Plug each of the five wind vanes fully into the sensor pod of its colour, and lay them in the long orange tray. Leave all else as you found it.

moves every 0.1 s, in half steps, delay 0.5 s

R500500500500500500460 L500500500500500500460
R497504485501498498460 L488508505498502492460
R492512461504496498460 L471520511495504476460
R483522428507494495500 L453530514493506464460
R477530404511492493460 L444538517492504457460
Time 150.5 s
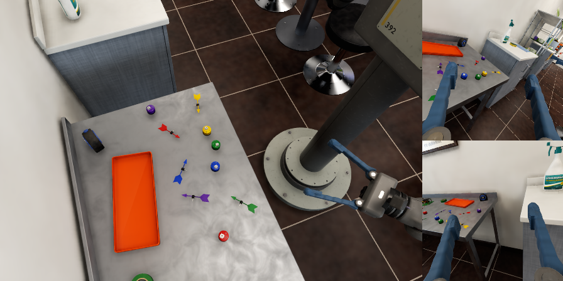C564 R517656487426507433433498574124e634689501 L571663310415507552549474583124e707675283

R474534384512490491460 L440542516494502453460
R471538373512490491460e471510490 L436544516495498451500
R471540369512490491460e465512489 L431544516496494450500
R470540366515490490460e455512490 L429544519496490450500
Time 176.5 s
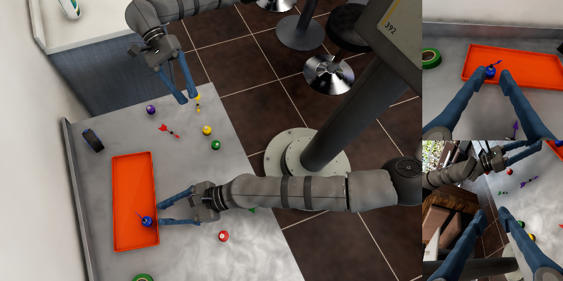C564 R489661357549544424426566491022e532637444 L469698289414549490490501599026e601631290

L508516636500540496500
L508516636500540496500
L508516636500538496500
L508518631500538496500e463486578
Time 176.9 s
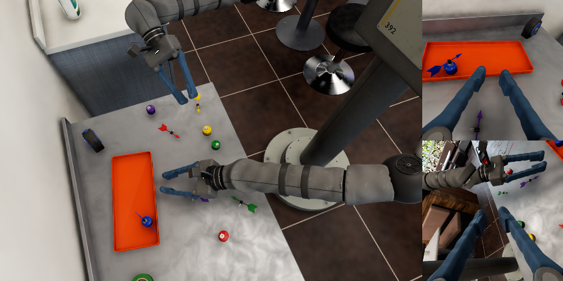C564 R489661357549544424426566491022e532637444 L470699311415551510512501599026e601630291

L507518621499534497500e468500576
L509524606499532497500
L507532577499524497500
L505536551501516498500
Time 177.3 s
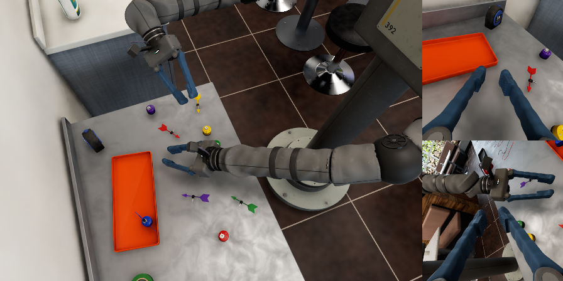C564 R489661357549544424426566491022e532637444 L471701334420553528534501594026e595625299

L503528527
hold
L500506504
hold
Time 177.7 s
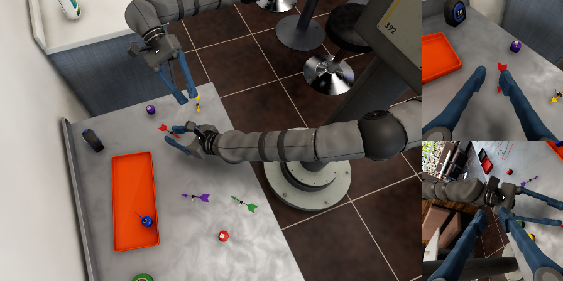C564 R489661357549544424426566491022e532637444 L472705353428554543551501586026e589624311

hold
hold
L501516498500502500500
L501530498
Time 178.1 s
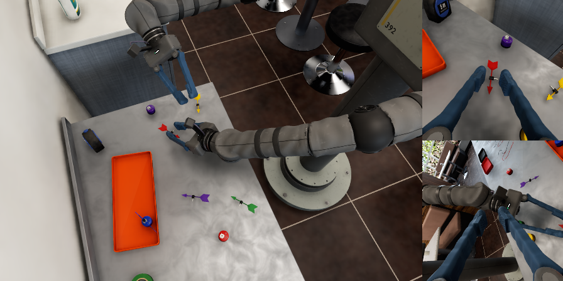C564 R489661357549544424426566491022e532637444 L472709358430554547556500583026e587628317

L502536501
L500530500
L500518500
hold
hold
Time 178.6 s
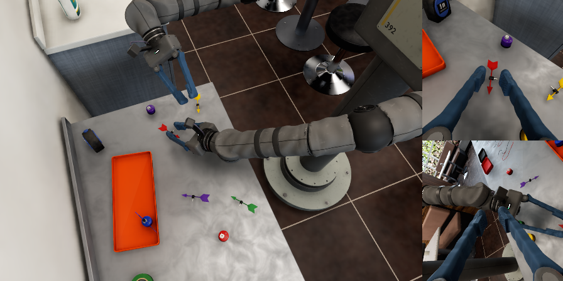C564 R489661357549544424426566491022e532637444 L472709358430554547556500583026e587629318

L500506500498500499490
L500506500498500499490
L500506500498500499490
hold
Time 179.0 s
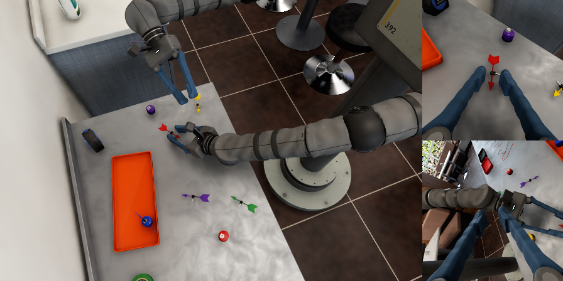C564 R489661357549544424426566491022e532637444 L472714358431554548557500582026e588634320

L500506500500500500491
hold
L501502503
L502490501
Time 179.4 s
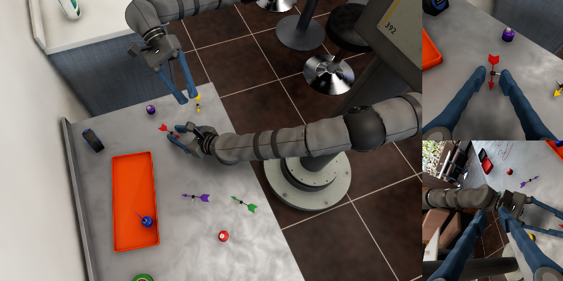C564 R489661357549544424426566491022e532637444 L472714358431554547556500583025e588634320

L504474498499502502497
L511454485495510509500
L524442470490522517500e516458424
L535442455487530523500e527464407
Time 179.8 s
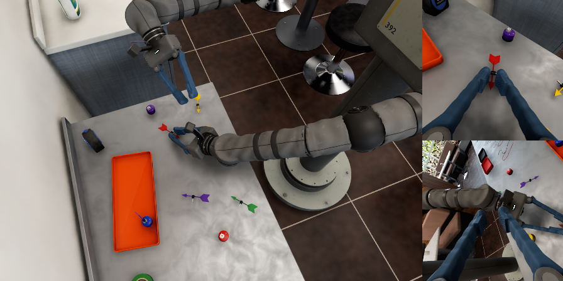C564 R489661357549544424426566491022e532637444 L472714358431554548557500582011e588634321

L542446446485534526500e534472404
L546450443485536526500e537478411
L550454441484536528500
L551458439484536528500
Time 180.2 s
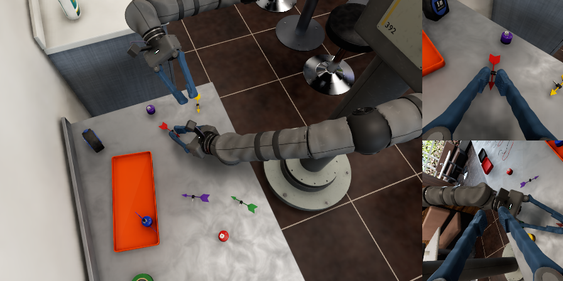C564 R489661357549544424426566491022e532637444 L473710357431553549559503581010e588631318

L552460437484536528500
L550462436485536526500
R502502497 L551464435485536526500
R511508481 L553464436485536526500
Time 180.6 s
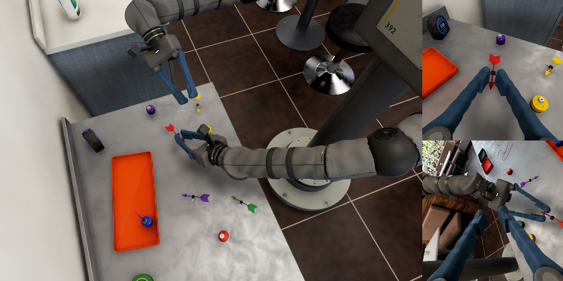C564 R489661357549544424426566491022e532637444 L480701349433549556571519568010e593626303

R522518462 L553464436484536528500
R536532437 L553462436484536528500
R546542420 L553464436485536526500
R552550408 L553464436483536525500
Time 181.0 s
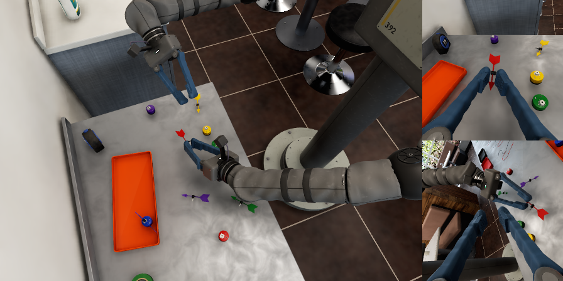C564 R489661357549544424426566491022e532637444 L488695338438544565578536550010e599623291

R554550404 L553466436483536525500
R552548408 L553466436484536528500
R547542417 L550466436485534526500
R540536430 L546470443486532524500
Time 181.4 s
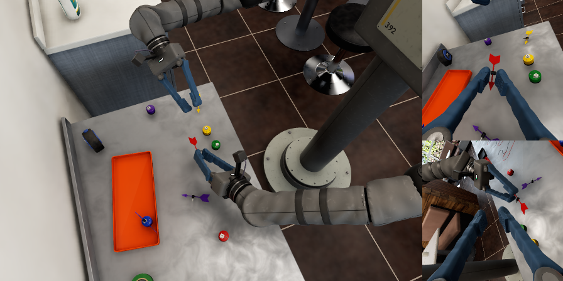C564 R493665351549544424426566491022e533640443 L497689328445541572579553530010e605621283

R531530446 L539474451488526521500
R520520465 L527482469492518514500
hold
L505496496
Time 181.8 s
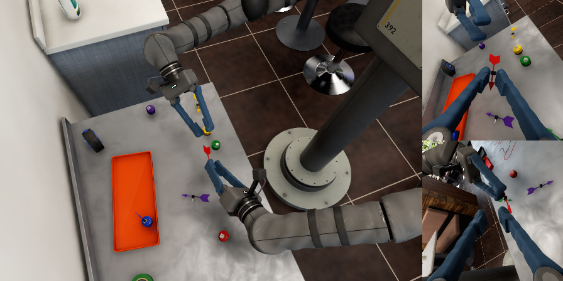C564 R502673335549544425426567491022e536647436 L506683317454541579574566509010e609619278

hold
hold
R507508492498500499500e508514493
R514516483497502498500
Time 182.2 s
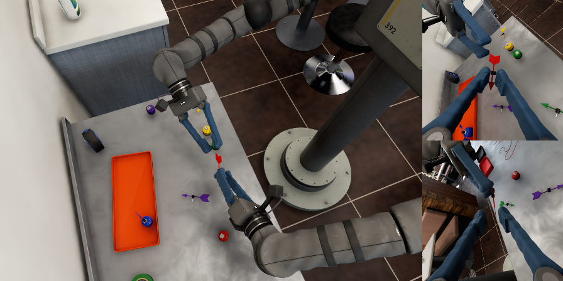C564 R507677327549544424426566491022e538650431 L512679310460542582567574495010e612619276

R522522473498502496500
R522522469498502496500
R519516471
R515514478
hold
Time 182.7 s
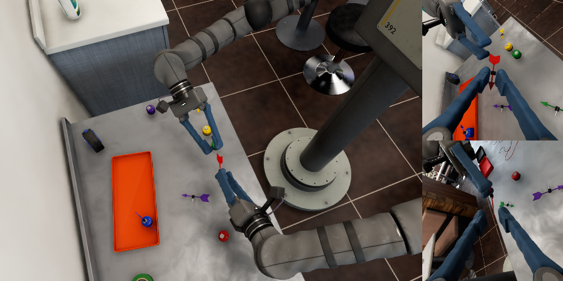C564 R507678326549544424426566491022e539651430 L512679309461542582567574494010e612619276

R504504493
hold
R500500500500500500478
R500500500
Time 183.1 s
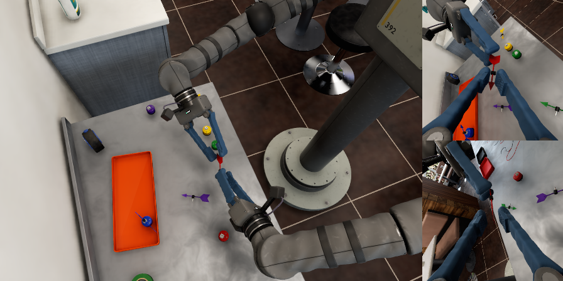C564 R510681322549542423427568490022e541654427 L512679309461542582567574494010e612619276

hold
hold
hold
hold
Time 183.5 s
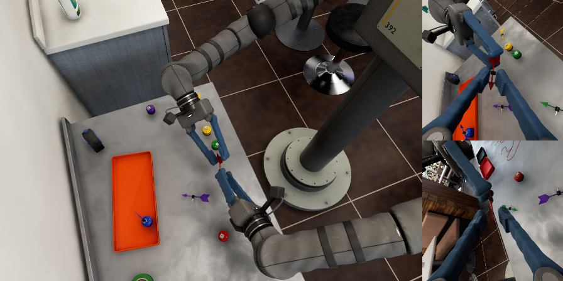C564 R511682320549541423427568490022e542655426 L512679309461542582567574494010e612619276

L500500500500500500520
hold
hold
hold
